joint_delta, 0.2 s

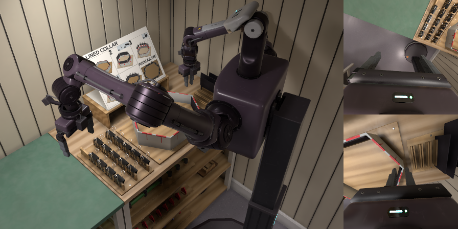R joints 100 64 -124 86 -65 6 -44, 477 -429 165, 0 0 -100, -42 -91 0, 22. L joints -20 139 19 93 -77 45 116, 471 393 467, 0 0 -100, 0 -100 0, 110. Torso joints 880. Base. Camera -194 960 1313, 36 -65 -67, -87 -49 0

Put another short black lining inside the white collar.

R510566491469491506370500 L499499500501502498502500 T502 B500500500
